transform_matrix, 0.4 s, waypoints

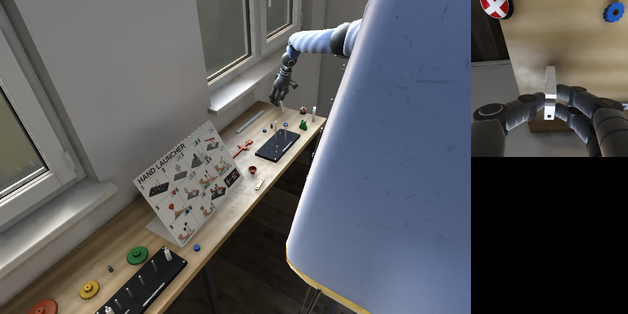R 796 -923 834, 26 -3 -97, 14 99 0, 8, tips 0 -15 176, 15 15 178, -15 15 178. Base. Camera 8 454 1701, 50 -61 -62, -81 -58 -8
matrix: -0.957 0.138 0.256 0.796 0.133 0.990 -0.034 -0.923 -0.258 0.001 -0.966 0.834; gripper: 0.008; thumb: 0.000 -0.015 0.176; index: 0.015 0.015 0.178; middle: -0.015 0.015 0.178
base: 0.000 0.000 0.000

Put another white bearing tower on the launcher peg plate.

matrix: -0.927 -0.281 0.247 0.754 -0.311 0.946 -0.089 -0.870 -0.209 -0.160 -0.965 0.900; gripper: 0.000; thumb: 0.000 0.008 0.165; index: 0.015 -0.004 0.169; middle: -0.015 -0.004 0.169
